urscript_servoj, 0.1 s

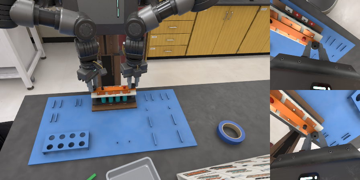R joints 101 8 -108 118 -70 2 146, 407 -64 121, 0 0 -100, 80 -60 0, 24. L joints 109 14 -120 124 -59 2 -148, 409 120 122, 0 0 -100, -27 96 0, 24. Torso joints 835. Base. Camera 1005 12 662, -71 14 -69, 15 99 5
servoj([1.7670, 0.1385, -1.8870, 2.0671, -1.2237, 0.0367, 2.5424]) # right
rq_move(199) # right
servoj([1.8944, 0.2382, -2.0873, 2.1669, -1.0354, 0.0306, -2.5811]) # left
rq_move(199) # left
set_torso([0.835])
set_base([0.000, 0.000, 0.0000])

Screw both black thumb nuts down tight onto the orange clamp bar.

servoj([1.7587, 0.1407, -1.8760, 2.0643, -1.2366, 0.0345, 2.8795]) # right
rq_move(164) # right
servoj([1.9044, 0.2355, -2.1030, 2.1716, -1.0166, 0.0232, -2.9192]) # left
rq_move(164) # left
